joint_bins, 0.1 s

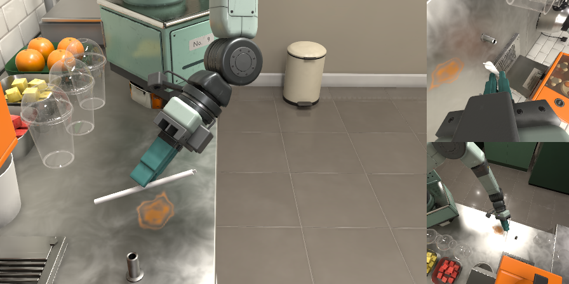R joints -76 56 -10 106 -87 41 40, 350 380 124, 78 -7 -62, 59 39 70, 8. Camera 636 826 534, -58 -60 -56, -72 70 0

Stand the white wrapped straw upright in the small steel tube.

130 124 126 132 113 121 150 24
